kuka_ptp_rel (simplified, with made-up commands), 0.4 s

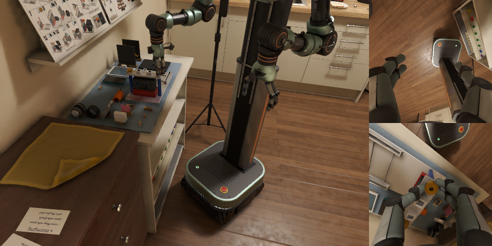R joints -19 12 115 13 -96 -68, 311 -279 163, 0 2 -100, 29 96 1, 18, tips 0 -18 145, 12 17 147, -12 17 146. L joints -28 8 139 7 -110 96, 251 252 254, 0 0 -100, 0 -100 0, 100, tips 0 60 146, 12 -58 147, -12 -58 147. Torso joints 932. Base. Camera 991 671 789, -52 -57 -63, -75 66 2

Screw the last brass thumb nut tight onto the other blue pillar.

R: PTP_REL {A1 -0.73, A2 -0.19, A3 0.39, A4 -0.14, A5 1.14, A6 49.80}
R: GRIP(3.0)
L: GRIP(100.4)
